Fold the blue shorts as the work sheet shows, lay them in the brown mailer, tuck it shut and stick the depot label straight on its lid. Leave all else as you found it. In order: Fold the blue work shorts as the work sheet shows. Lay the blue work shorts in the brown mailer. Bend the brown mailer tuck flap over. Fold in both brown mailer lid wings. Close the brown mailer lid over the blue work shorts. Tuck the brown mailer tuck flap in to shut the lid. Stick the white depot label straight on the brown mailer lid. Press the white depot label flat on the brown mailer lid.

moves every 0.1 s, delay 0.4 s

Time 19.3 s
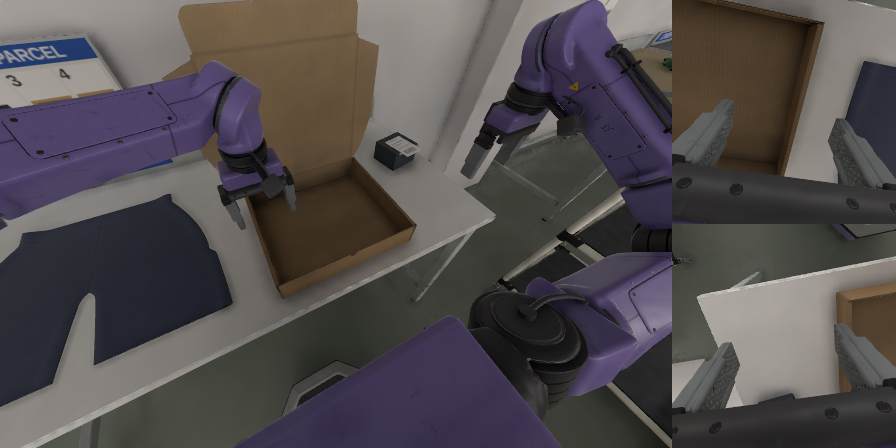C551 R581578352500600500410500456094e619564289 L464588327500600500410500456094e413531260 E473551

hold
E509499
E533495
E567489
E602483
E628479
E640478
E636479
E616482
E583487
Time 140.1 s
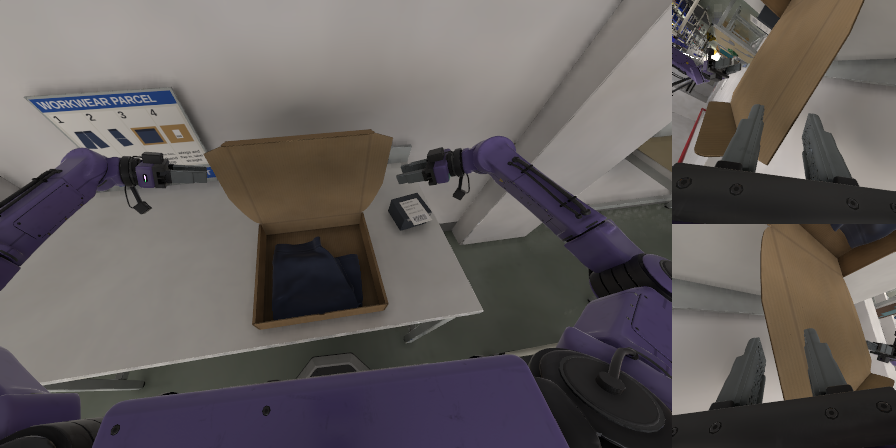C554 R546613378421553531460493409039e619588283 L413603365587536533455532583040e371574264 E494554

R493496517 L497514506513499510500
R495498510504495503500 L498508504
hold
hold
hold
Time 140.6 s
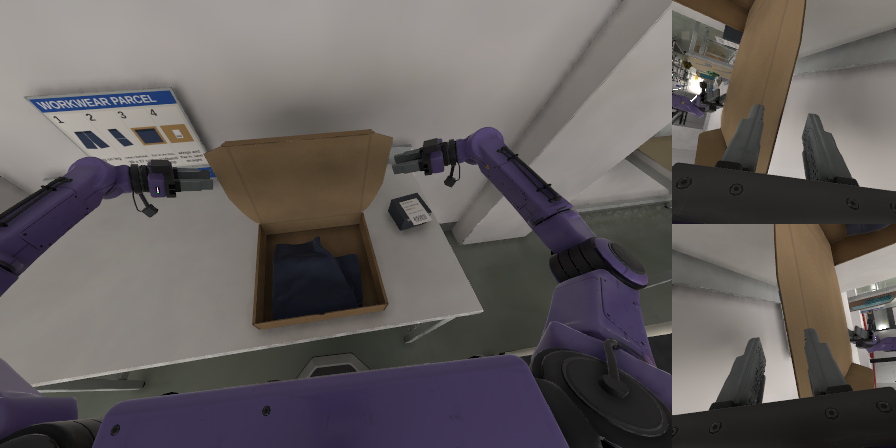C554 R543612386413544523474498404039e611591291 L412610368580542544450506586040e370575261 E494554

hold
R488500498 L512500502
R476500496500500500496 L524500504500500500496e502503503
R467499495 L534500505
R465499495500500500486 L536500506501500500490
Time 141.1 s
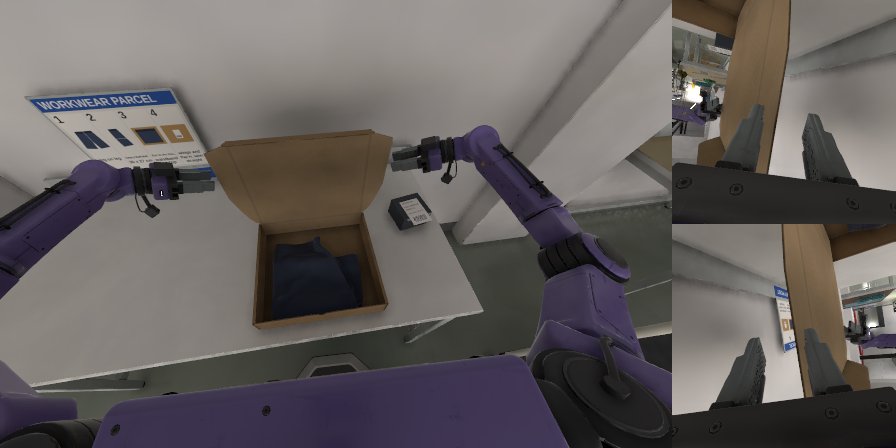C554 R542611388412542521477500403039e608592294 L412611369578543546449500586040e370575261 E494554

R471499495 L530500504
R478500495500501500488 L522499502500499500488
R487500494500502500500 L514499498500498500500
R490500492500504500492 L512500495500496500494
R493500492500508500493 L509500493500492500500
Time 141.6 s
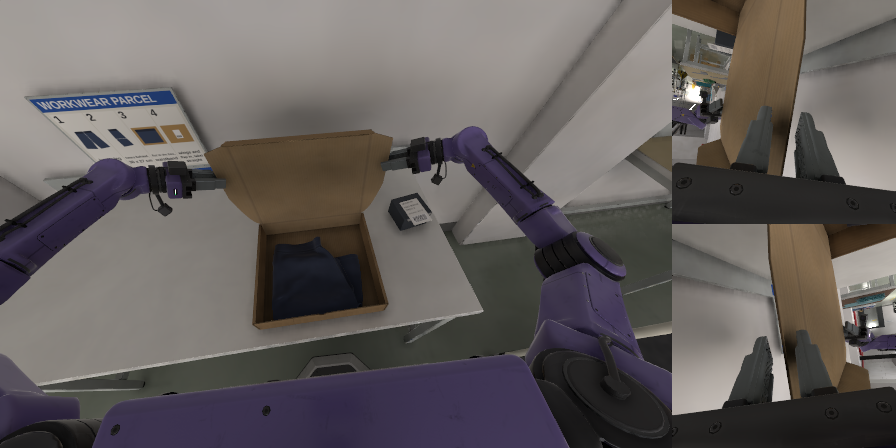C554 R532611387412542521477500403025e606593295 L422612371578542546449500586026e371576263 E494554

R495500492500513500497 L507500493500488500497
R495501492500517500500 L507501493500483500500
R495501492500520499500 L506501494500480501500
R495501493500523499500 L506502495500477501500
R495501494500525499500 L506502496500476501500
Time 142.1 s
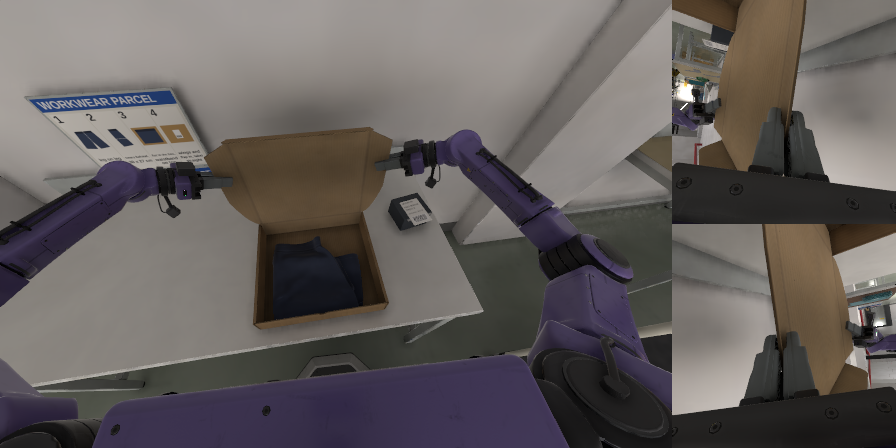C554 R529611385413542525472500404008e608592293 L425611369576542549445500584008e370576261 E494554

R495501496501522499500 L505502497501478501500
R496501497501519500500 L505501498501481500500
R496501498501515500500e506492494 L504502499501485500500
R496501499500514500500e504494496 L504502500500487500500
R496502499500514500500e502496498 L505503499500487500500
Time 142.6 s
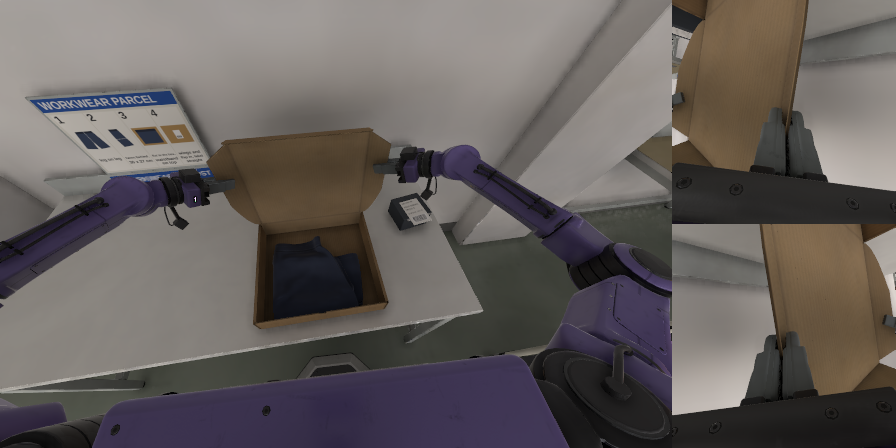C554 R528611382423543548447499415007e616589287 L426611368559543568425501566007e367573253 E494554

R496502499500515499500 L505503499500486500500
R496502499500516500500 L504502499500484500500
R497501500500514500500 L503501500501486500500
L501501501
hold
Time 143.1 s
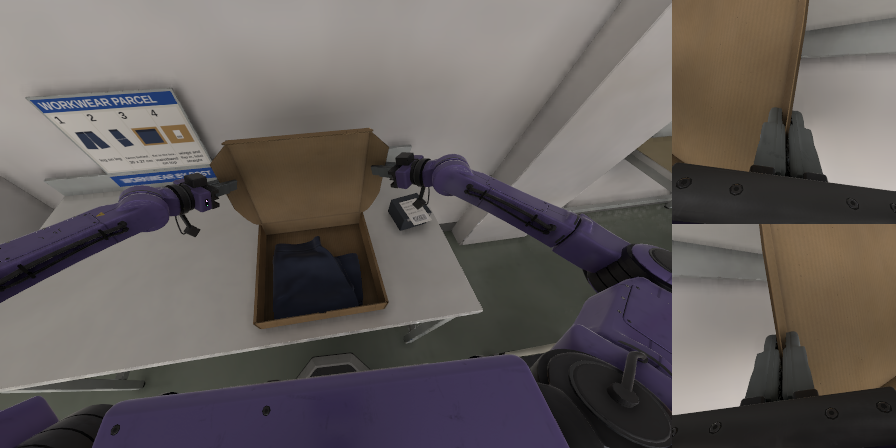C554 R527611381434542562431499428007e619585284 L428611367545543578413500549007e367567251 E494554

hold
hold
hold
R500502501500507499500 L500502500500493500500
R500502500500515499500 L500502500500486501500
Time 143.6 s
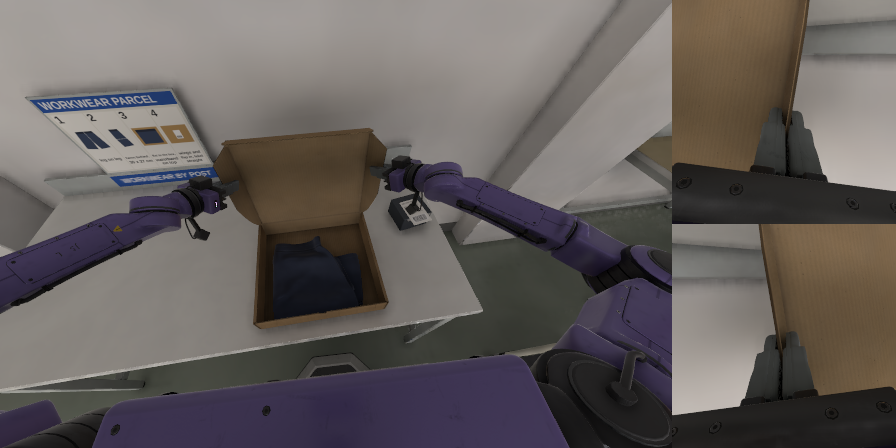C554 R527611380443543570422499437007e619585284 L429611366534542584407500537007e366570251 E494554

R499502499500521499500 L501502499500479501500
R498502499500524500500 L501502499500476500500
R498501500501525500500 L502502499500475500500
R498501501501526500500 L503502500500475500500
R498501501501526500500 L503502500500474500500
R498501501500526500500 L503502501500474500500
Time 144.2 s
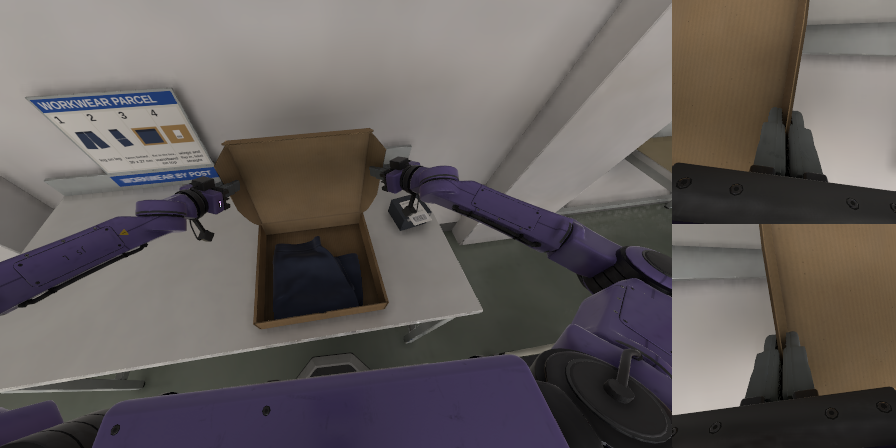C554 R527611380451543576416500445007e618587284 L429611366525543587404500528007e367571252 E494554

R498501502500526500500 L503502501500474500500
R498501502500526500500e465523523 L503502501500474501500
R498502502500527500500 L502502501500474501500
R499502502500527500500 L502502501500474500500
R499502502500527500500 L502502501500474500500
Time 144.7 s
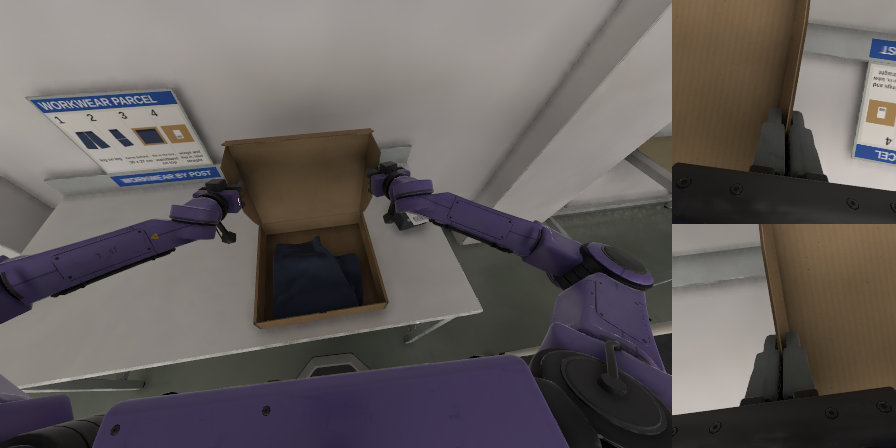C554 R525611378479543588403500476007e609595292 L431611365495543590400500494008e371572264 E494554

R499502503501526500500 L502502501500474500500
R500502503501526500500 L502502501500474500500
R500502503501525500500 L502502502500475501500
R502501503500520500500 L500502502500480501500
hold
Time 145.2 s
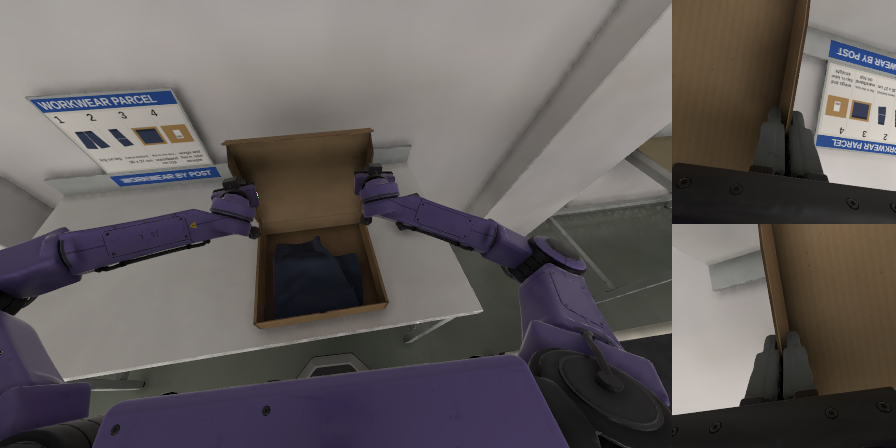C554 R522611378507543590400500508008e595603300 L433611365467543584407500464008e381572279 E494554

hold
hold
R506501503 L496502500
Le500504500
hold
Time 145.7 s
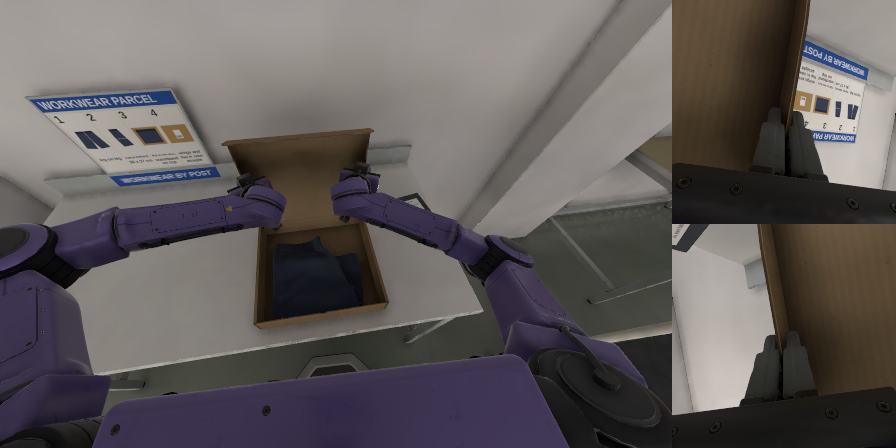C554 R521611377527543586405500530008e583607303 L435611365448543574418500443008e389573287 E494554

hold
hold
R508501504500496500504 L494502500500505500504
R510501503500488500506 L493502499500513500506
R508502502500480500500 L494501499500520500500
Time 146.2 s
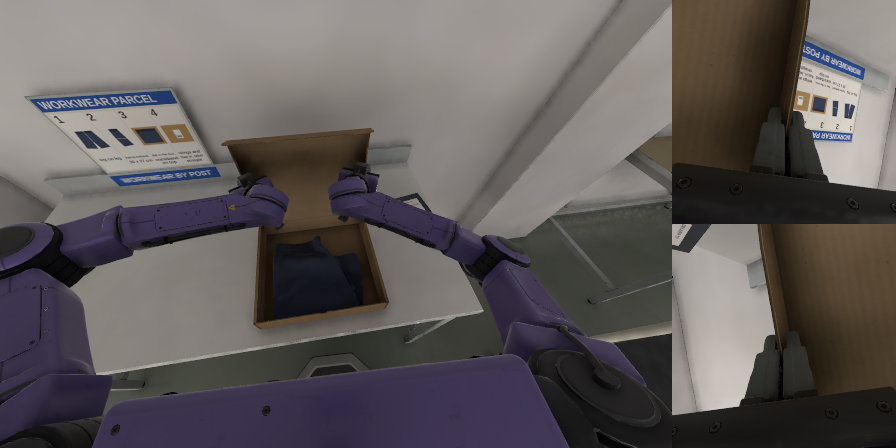C554 R521611377528542586405500531007e582608303 L435611365448542574418500442008e390574288 E494554

R505501500500476500508 L495500498500524500508
R504501499500474500500e548478480 L495500498500526500500
R504500499500473500508e546479477 L496500498500527500507
R505500499500473500500 L496500498500528500500
R505500498500473500508 L497500497500528500508
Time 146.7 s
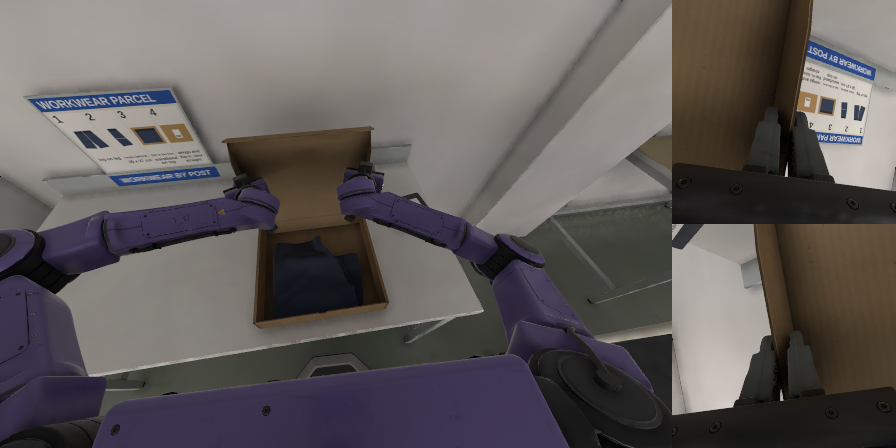C554 R523611378520542588403500522014e589604302 L433611365455542578413500450014e385573283 E494554

R506499497500473500500 L496499495500527499500
R507499495500473500506 L495499493500527499506
R509499493500473500500 L494499490500527499500
R511499490500472501504 L492500487500527500504
R515500487500472501500 L490500484500528500500
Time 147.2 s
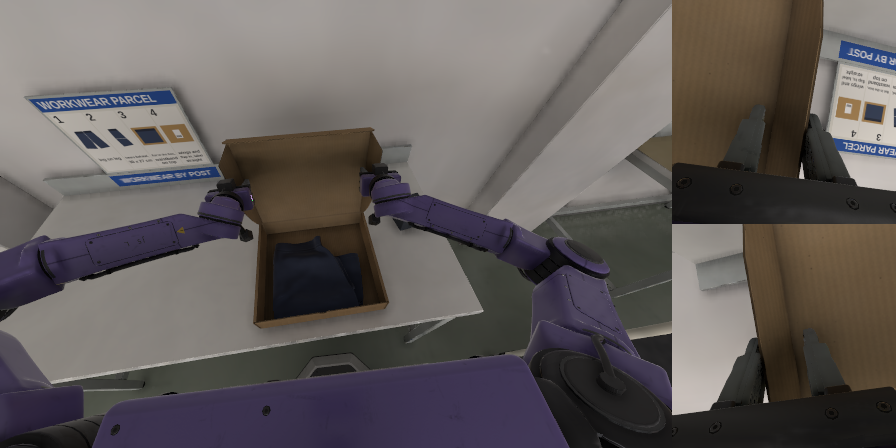C554 R524611378490542590401500489038e606596294 L431612365484543589402499482038e373571268 E494554

R517499485500473501500 L488500481500527500500
R519499485500475501500 L487499480500525499500
R519499486500477500500 L487499480500523499500
R518499489500479500500 L487499483500521499500
R517499492500481501500 L488498487501519499500
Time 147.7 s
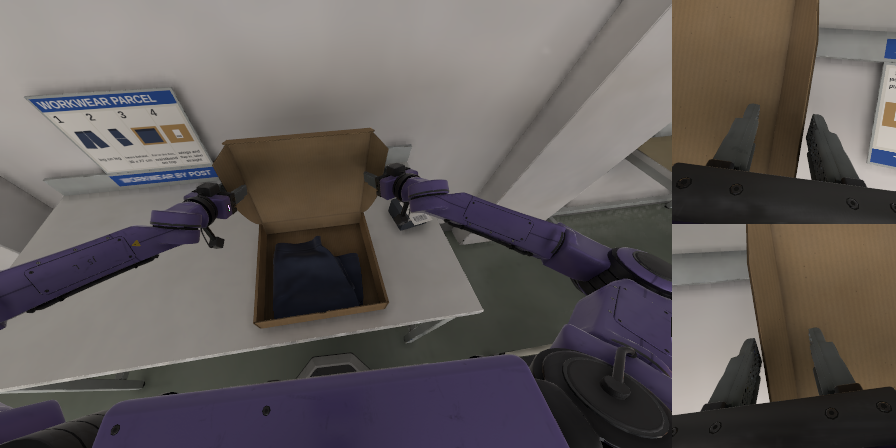C554 R528612375457543579412500452048e621586280 L429612360518544588402499521048e365572247 E494554

R516499495500483501500 L488499492501518499500
R513498497500484501500 L490498494501516499500
L493497497502512499500
R503498499501493501500
hold
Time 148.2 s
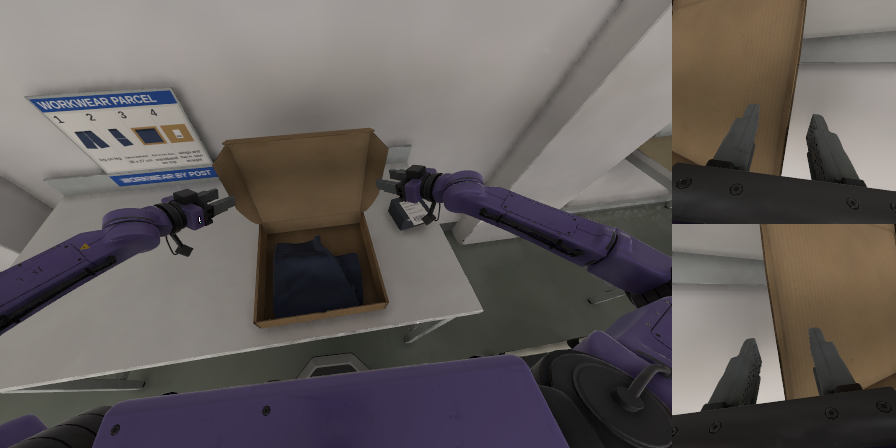C554 R534612370437543565428500430048e625579273 L424612354541544580411500545048e364573236 E494554

hold
hold
hold
hold
R503498505501495502500 L496499504501505499503
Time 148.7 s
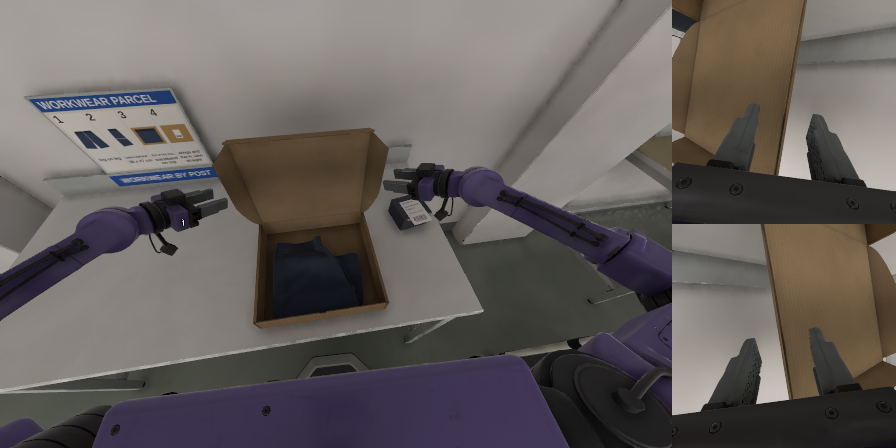C554 R537611369429542556438500421048e626579271 L422611352552542574418500558048e364574234 E494554

R505495511502490504500 L492496508503510497500
R508493516503485507500 L488494513504514495500
R508492519503483508500 L487491515506517493500
R509491520504482509500 L486490516507518492500
R508490519504482510503 L487489516507518491500
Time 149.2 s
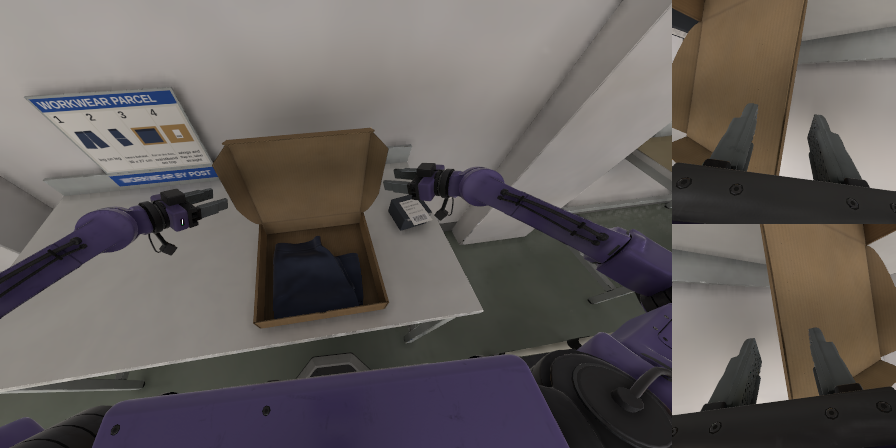C554 R538611370427542554440500420048e626579272 L421611353554542573420500560051e364574234 E494554

R504489518504482510500e480521527 L490488517507518491500
R500489517503481511500 L495488517507518491500
R495490517503481511500 L499489518506519490500
R494490517502481511500 L502489519506520490503
R492490517502481511500 L502490519505520490500
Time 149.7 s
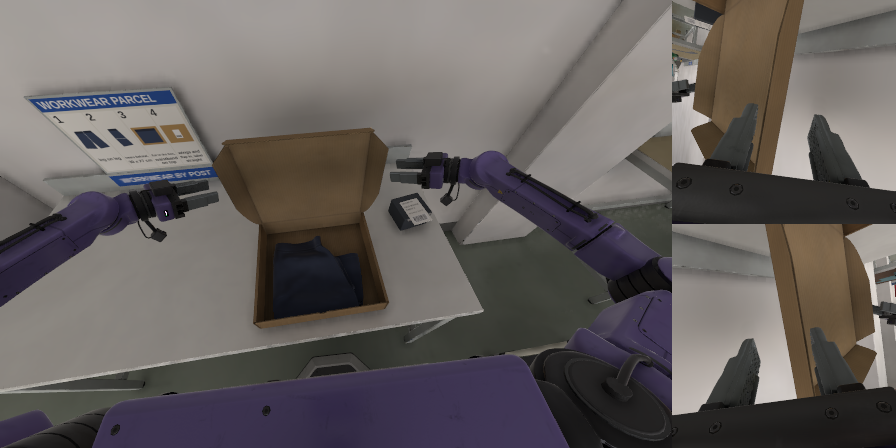C554 R541608377412530537461498408051e621585279 L416608358574531560436502577051e365572244 E494554

R492490516502480511503 L503489519506520490500
R489490513502481511500 L506490516505519490500
R486491510501482511500 L511490514505518489500
R483491507501483511500 L514491512504517489500
R481491505500484511500 L517491510504516489500
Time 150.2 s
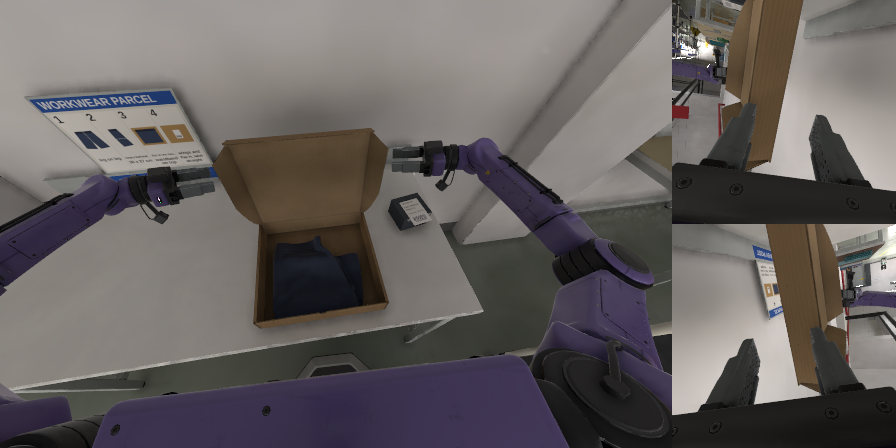C554 R539604383402517514486497401054e609592293 L416604365590517541458503591054e370573262 E494554

R479494500501486509500 L520493506503514492500
R478496494502489506500 L522496501504511495500
R482499485505489503500 L521499491506510498500
R489500475509489502500 L518500480509511500500
R496502467512487501500 L515501470512513502500
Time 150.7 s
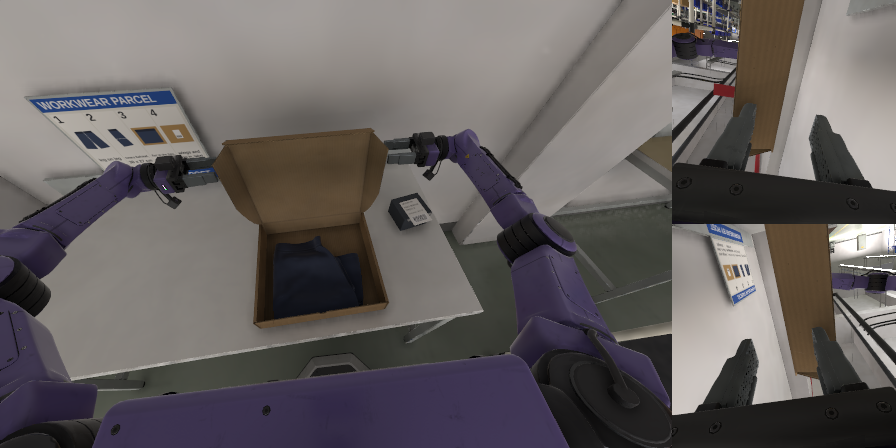C554 R534601387400503493507498400054e593592305 L420601370597504522478502597054e379577276 E494554

R499503463515486501500 L512503465514515504500
R500505460516485500500 L512505462515515505500
R500506461516485500500e517510487 L511506462515514505500
R501506469512489500500e514509490 L508506471512511503500
R501504481508493500500 L505503481
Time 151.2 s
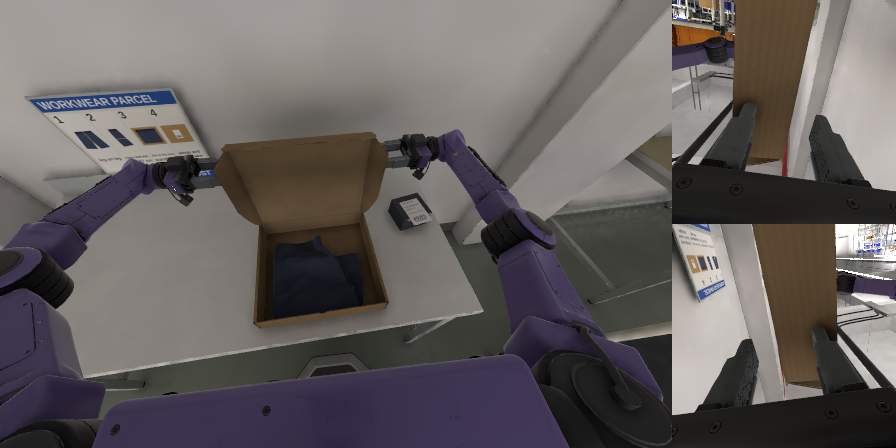C554 R529601380402500479521507403054e586592308 L427601365600501507493493599054e383579280 E494554

hold
hold
L501500499
R500500499
hold
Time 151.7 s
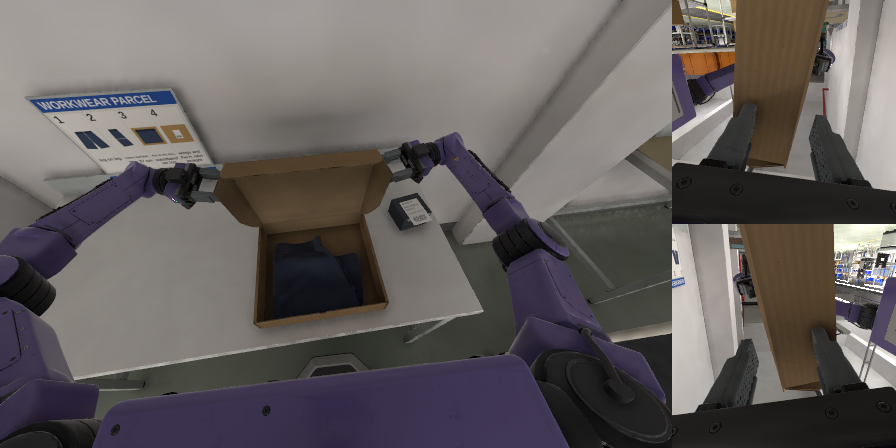C554 R529603368407505465535523409054e592595305 L430603354600505493508477597054e379578277 E494554

hold
R498502493502498500500 L504502494502502501500
R497503486504497500500 L507504488504503502500
R496505480506497500500 L510506482505503502500e491500487
R495507477506498500497 L512506480506502502497e489500485
R494507477507499500500 L513507480506501502500e488500481
R493508477507499501500 L514507480507500501500e488500481
R492507478507500501500e518506485 L514507481507500501500
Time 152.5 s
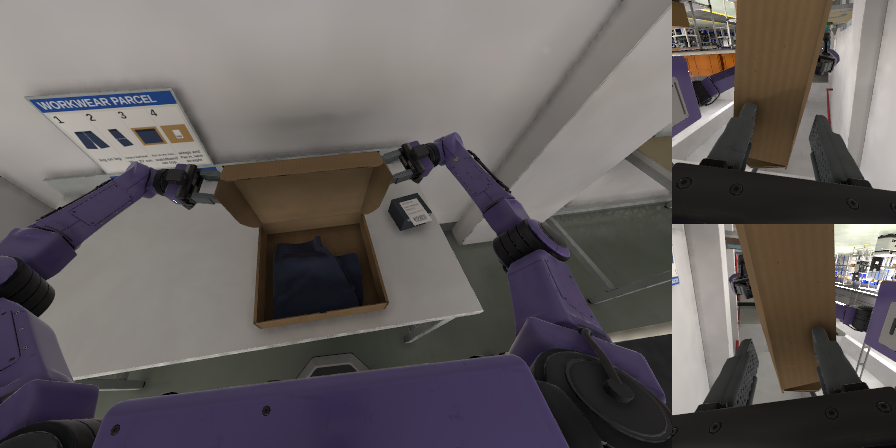C554 R529603366407506463537525411054e593596304 L431603352599506491510475596054e379578276 E494554

R491508479506500501500e518501486 L514507482507500501500
R491507480506500501500 L514507484507500501500
R491507481506500501500 L514507485506500501500
R493505486505500501500 L511505489
hold
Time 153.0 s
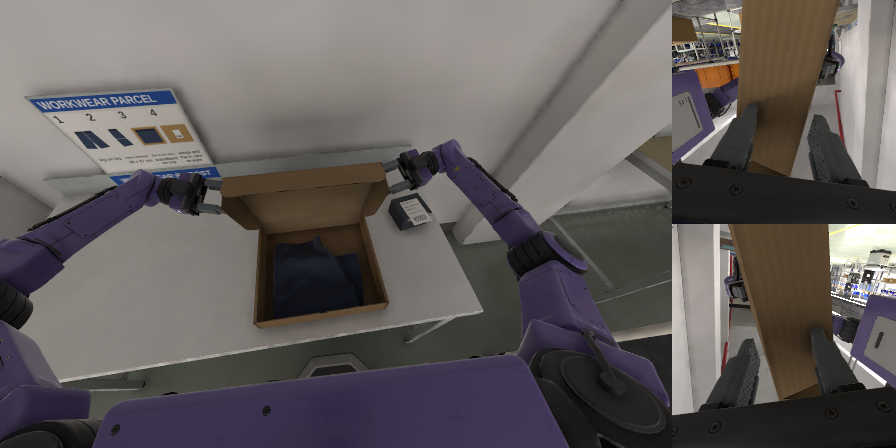C554 R527606358408509462539533414051e600598298 L435606345599509490512468594051e375578270 E494554

R498501496 L504501497501500500500
hold
hold
hold
R500504491504500501497 L502504491504500501500
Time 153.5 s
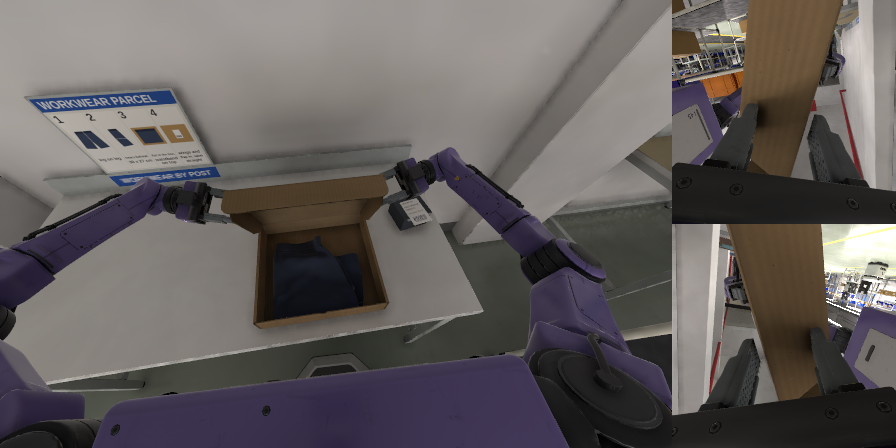C554 R524608352408511463539539416051e604599295 L440608340599511491513461591051e372578266 E494554

R502510482508499501500 L504509483508501502497
R503515475512499501500 L505515476512501502497
R503518472514498501500 L505518473514501503500
R503520472514498501500 L505520472514501503500
R503521473514498501500 L505521473514502503500
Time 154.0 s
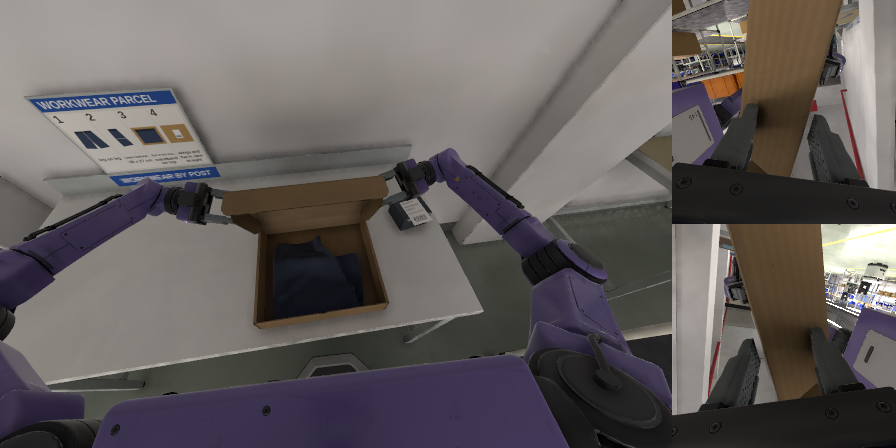C554 R524608352408511463539540417048e605599294 L440609339599511490513460591051e372578265 E494554

R504522474514499501500 L505522473514502503500
R504523475515499502500 L505523474514502503500
R503523476515499502500 L504524475514502503500
R503524477515498501500 L504525476514502504500
R503525478514498501500 L504526477514501504500
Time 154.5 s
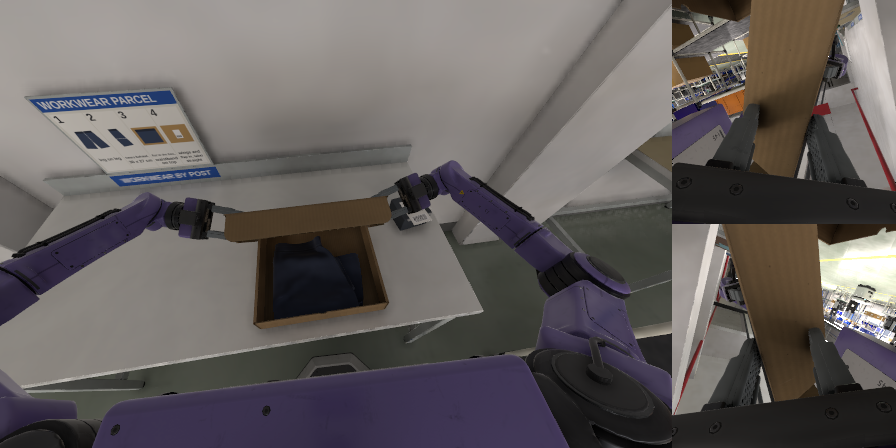C554 R525615343409516463540553425048e611600287 L441615330598516491516446583048e369578258 E494554

R503525480513498501500 L504526479513501504500
R502519485510499501500e508496489 L503520485
L502512491506501501500
hold
hold
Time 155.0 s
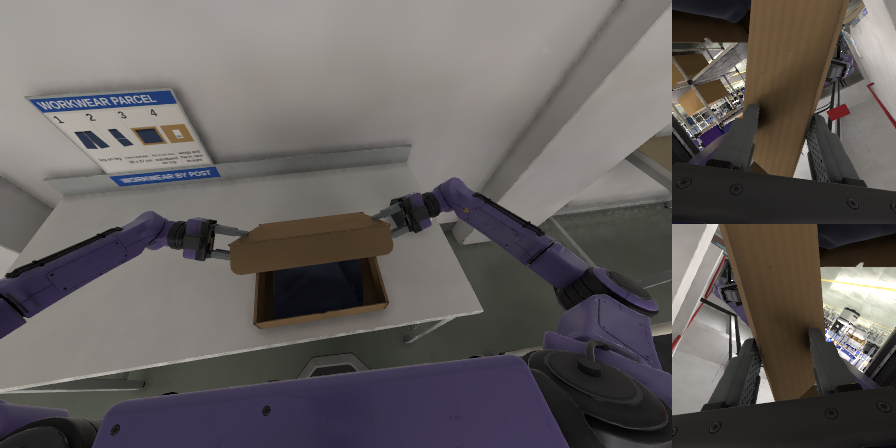C554 R526624334409522465540567438048e616600280 L443624321597522493520433571049e367579251 E494554

hold
hold
R500507495503500500500 L501508495503500501500
R501515490507500500500 L502516490507501502500
R501522486511499501500 L503523486510501503500
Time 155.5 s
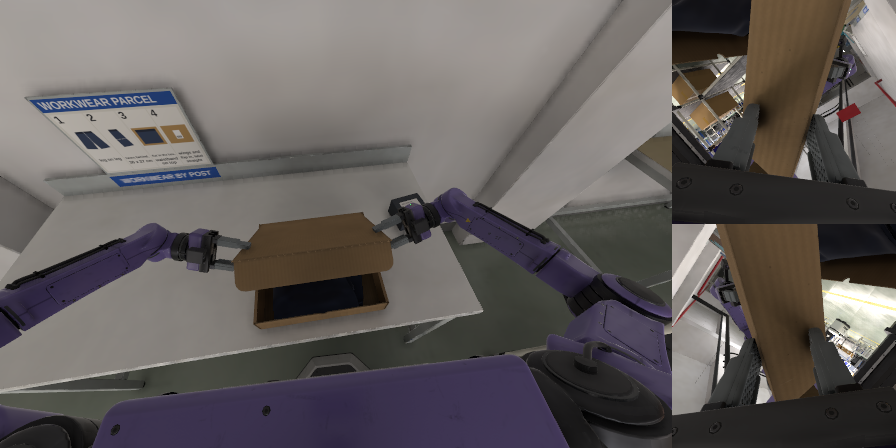C554 R527629330409524466540573445048e618599277 L443629318597524494522427565048e366579249 E494554

R501525485513499501500 L503526485512501504500
R501527486513499501500 L503527486512501504500
R501527487513499501500 L503528486512501504500
R501528488513499501500 L503529487512501504500
R501529488513499501500 L503530488513501504500
R501529489513500501500 L503530489513501504500
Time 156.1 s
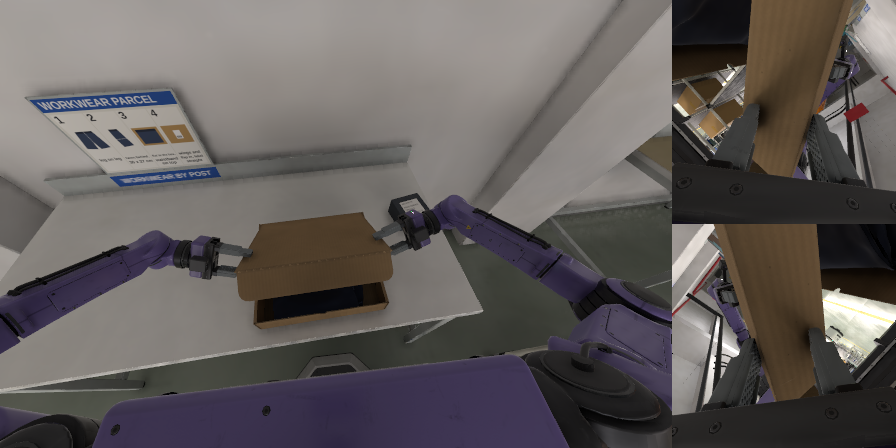C554 R527634327409527468540578452048e620599275 L444634314596527495524422558048e366580247 E494554

R501528490513500500500 L502529491512501503500
R501521493 L502522493509500503500
R500513496506500500500
L501506498502500501500
hold
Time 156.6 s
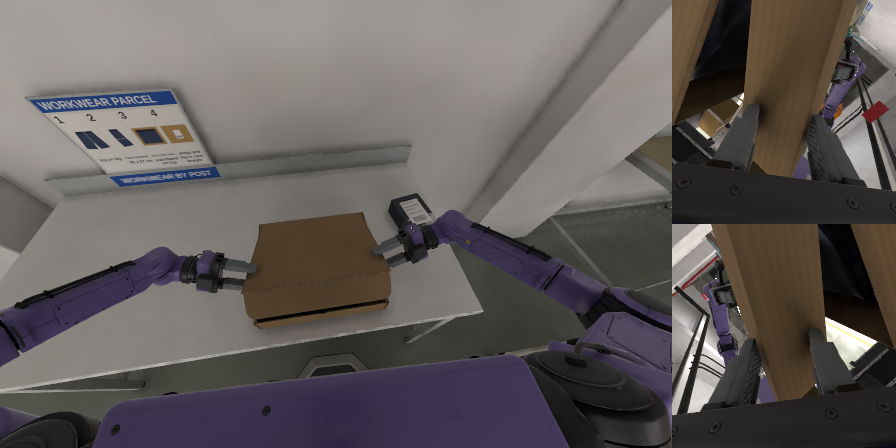C554 R528645322409531472540585466048e621600271 L444645310595532499529415544048e366581245 E494554

hold
hold
R507497502497503499505 L500499500499502506500
R515494505494505499500 L498498501498505513500
R522491507492508498500e509488491 L497497501497507519500e499495501
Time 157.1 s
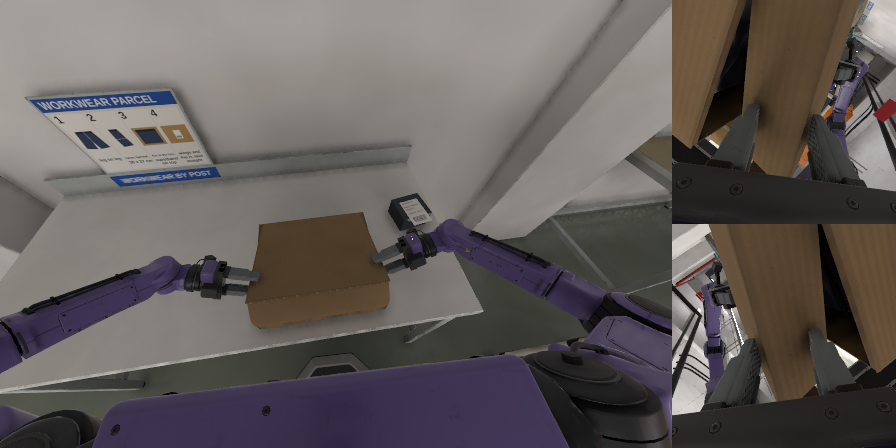C554 R528650320409534474540588474048e621601269 L445650308594534502531412537048e366582245 E494554

R524490507490509498500 L497496502496508521500
R521490499488511497500 L497497502497506517500
R514490490486514496504
R509490481484516496500
R505490476483517495500
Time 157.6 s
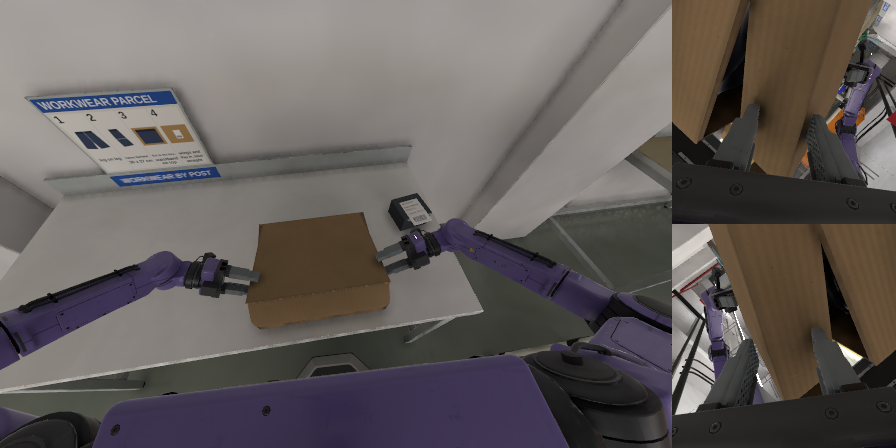C554 R531649321409534477540586469053e623599268 L444650308590543497541416536048e366581245 E494554

R505490475483517495500
R505491475483517495504
R506491475483517495500
R505492475483517495500
R505491474483517495500
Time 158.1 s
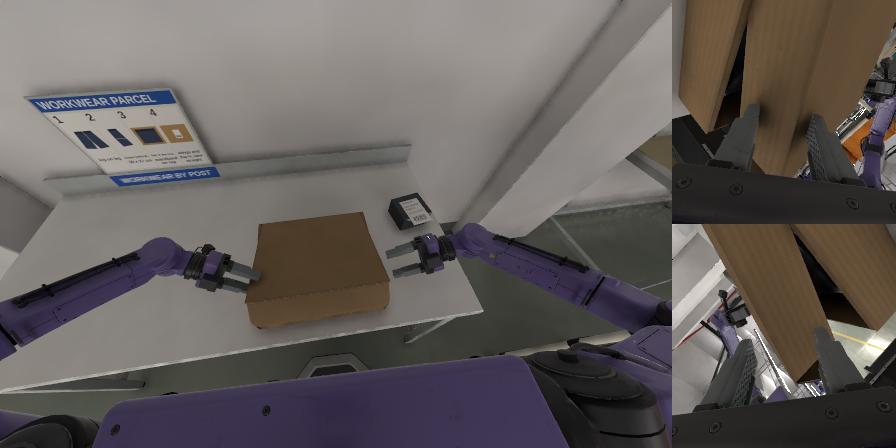C554 R537645318407535487537577448057e628588261 L443649308583555492554424536048e365580245 E494554

R505492475483516496500
R504494481487512497500
R502497489492507498503
hold
hold
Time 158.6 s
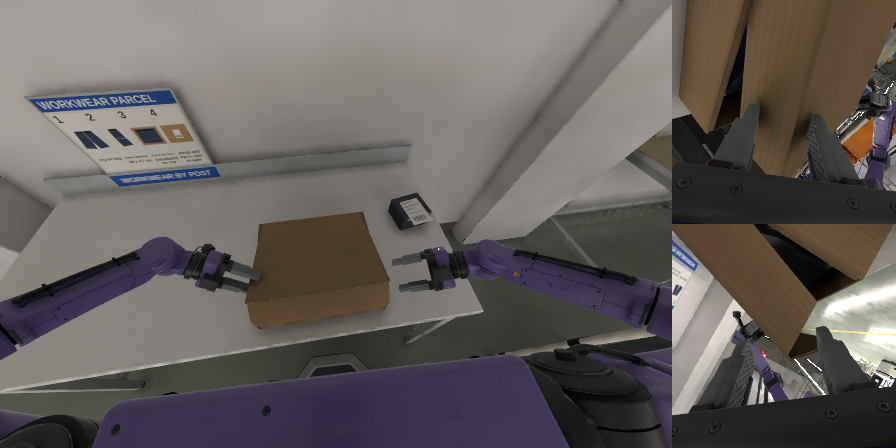C554 R539641308408540501525559423061e631569252 L443649308583555492554424536048e365579246 E494554

hold
hold
hold
hold
R493500497498502500500
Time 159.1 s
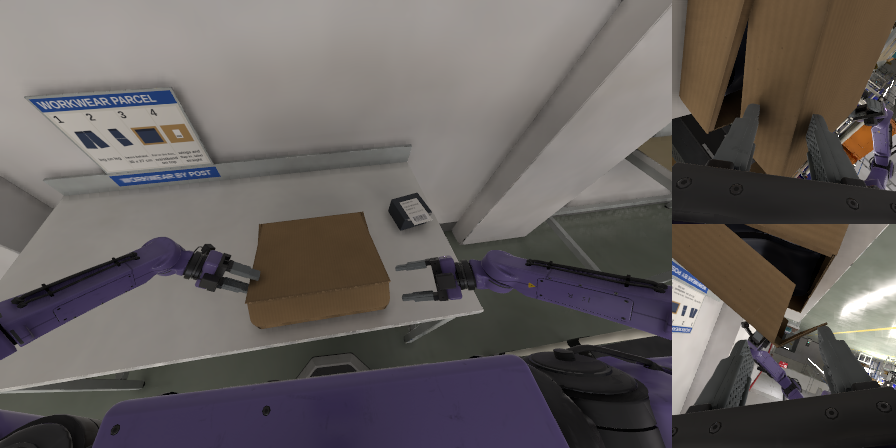C554 R540640304410543504520551416064e631565250 L443649308583555492554424536048e365579245 E494554

R485500494496505499500e500498502
R478500491494507498500e499500504
R474500490494508498500e500501504 L499499500500500501492
R471501491495506498500e500508507 L493493503502499504500
R468500493497504499500e500516509 L487486507505499508500
R466500494e500526509 L481479511507499512500
R466499495 L481477514508500514490
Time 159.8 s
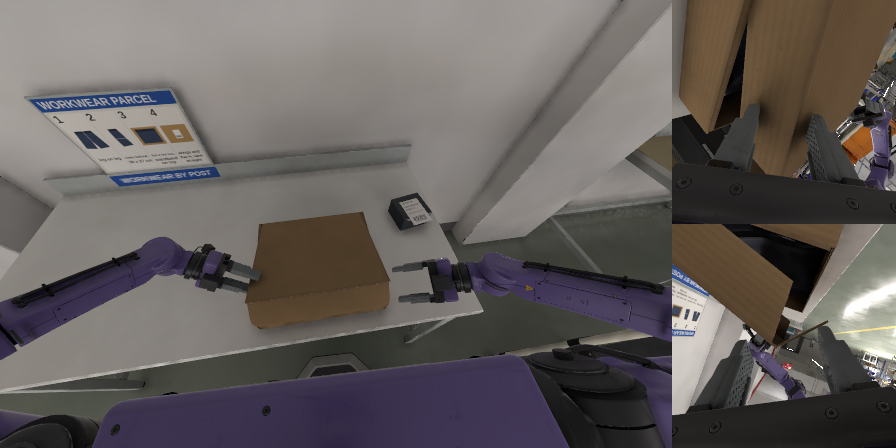C554 R536640303410543506517548414064e631565251 L443649308583555492554424536048e365579246 E494554

R474499496 L487481523508500515500
L496487532509500516490
L503492541509500517500
L507495545510499517490
L509495546510499517500
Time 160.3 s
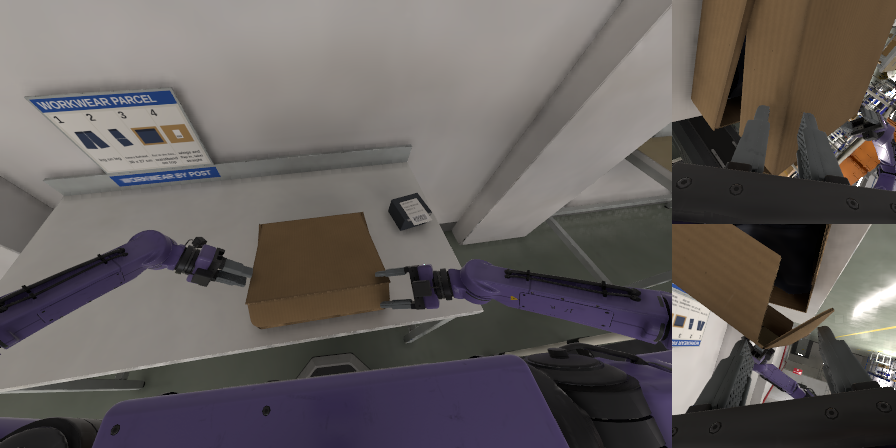C554 R525640300411545509513544411064e631571254 L439644311577564496561428532030e365577242 E494554

R500500500 L511496546510499517500
Re499500500 L519500548509499516500e516496547
L529505550508499514500e523499554
L538509552507499512500
L543512553507500511503
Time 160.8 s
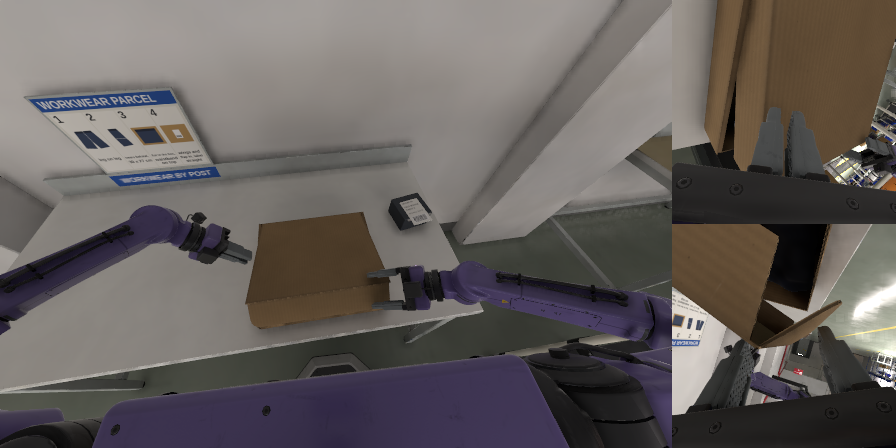C554 R521640299411545509513544411064e631574254 L439640324562578504575439525010e366575251 E494554

L545513552506500510503
L545513552506500510493
L544512552506499510500
L544512553507499510495
L544512553507499511500e558503545
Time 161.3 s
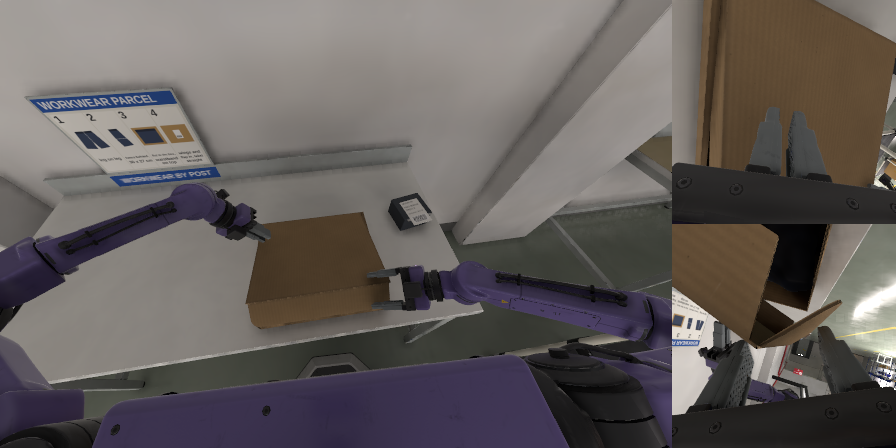C554 R521640299411545509513544411064e631574255 L451643345546588513586452519013e378574275 E494554

L544513551507500511500
L543515546506500509500
L541517541505500507500
L539520536504499506500
L537520534504499505500
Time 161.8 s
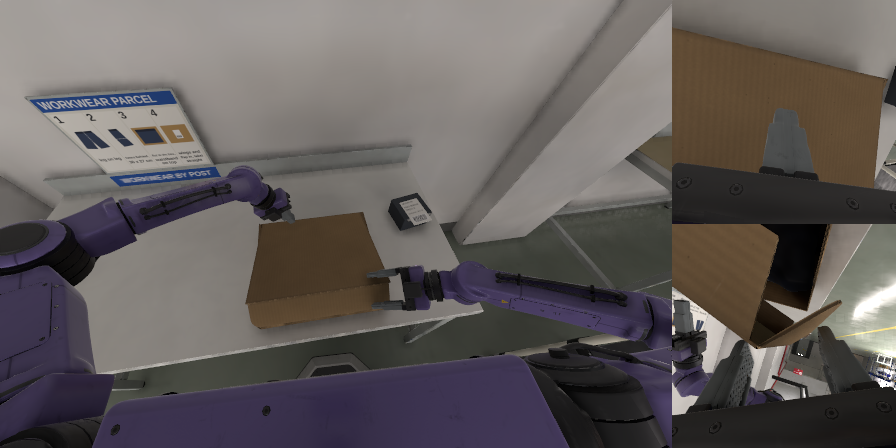C554 R521640299411545509513544411064e631574255 L466647363535592519591461517000e393574291 E494554

L536521533504499505500
L536523532504500505500
L536533524
L533542515
L526544505
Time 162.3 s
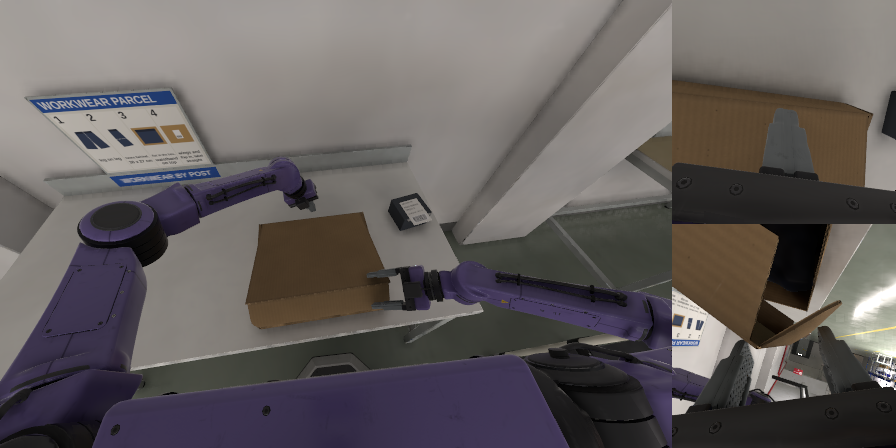C554 R521640299411545509513544411064e631575255 L481653378526593524594470515000e416578302 E494554

L517538500
L509525498
L503514498
hold
hold
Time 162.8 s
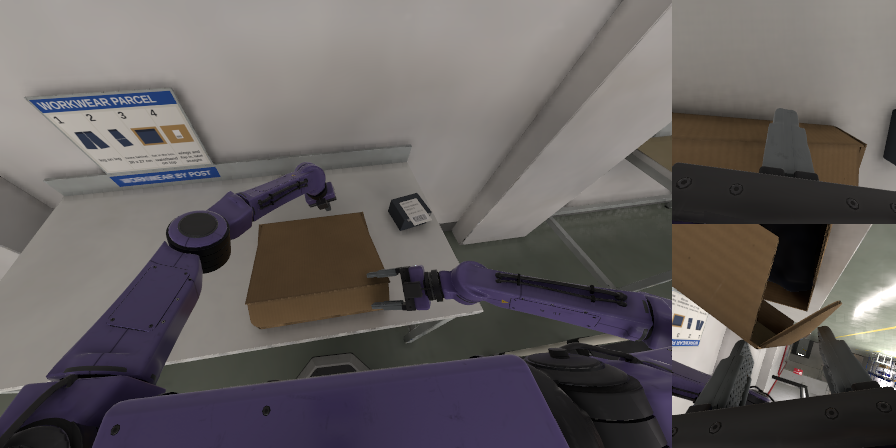C554 R521640299411545509513544411064e631574255 L493665387522594527595474514000e440588303 E494554

hold
L500501500
hold
hold
hold
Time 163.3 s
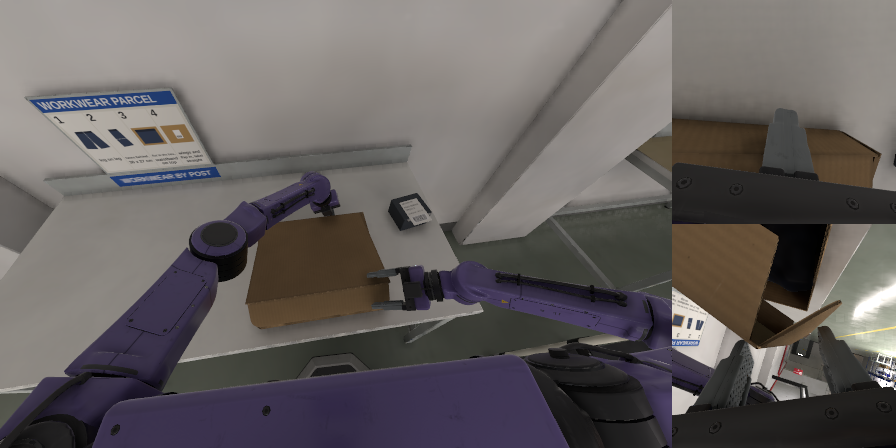C554 R521640299411545509513544411064e631575255 L496671386522594528595474514000e445592302 E494554

R500503501 L500500498
R499506503 L501500496
R499508506 L500500496
R499507508
R499507510
R499506511501500500500
R498507511
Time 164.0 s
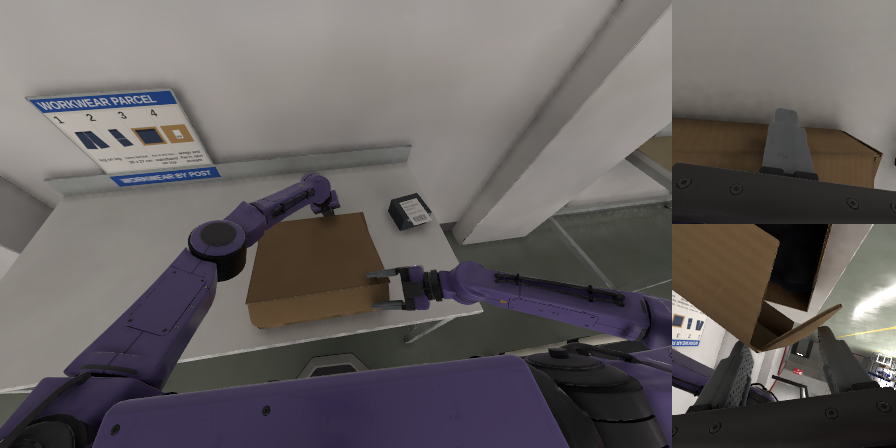C554 R521642300411545509513544411064e631576255 L496672386522594528595474514000e444592302 E494554

R499507510
R499508509502501500500
R499509509502501500500
R499511508503501500500
R499512506504500500500
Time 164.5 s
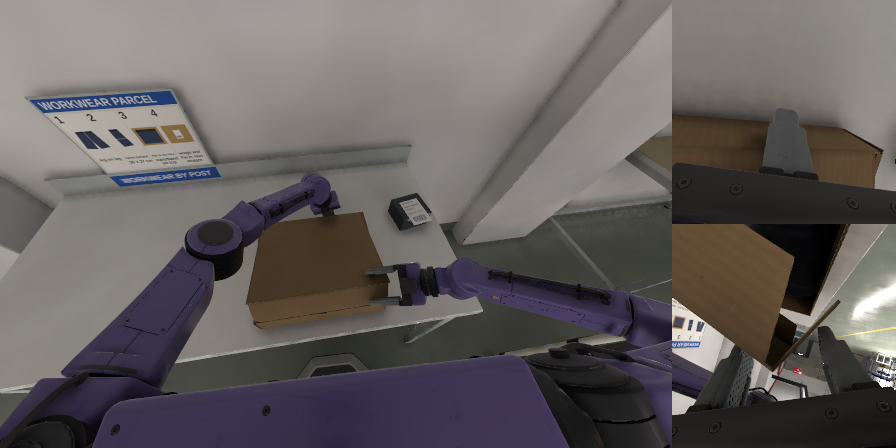C554 R520644303411545509513544411065e631580257 L496672385522594528595474514000e444591302 E494554

R499513504505500500500
R500514502505500501500
R500514500505501501500
R500513500505501501500
R500509500
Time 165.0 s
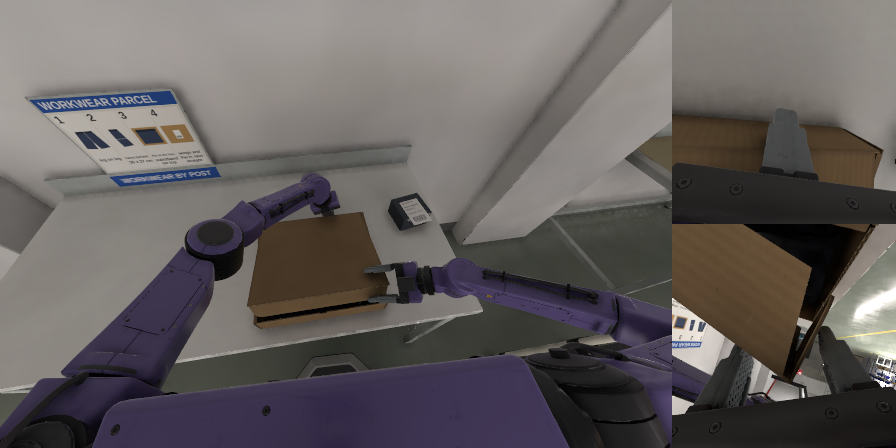C554 R520647306411544510513547412065e630584258 L496672385522594528595474514000e444591302 E494554

hold
hold
hold
hold
R500501501
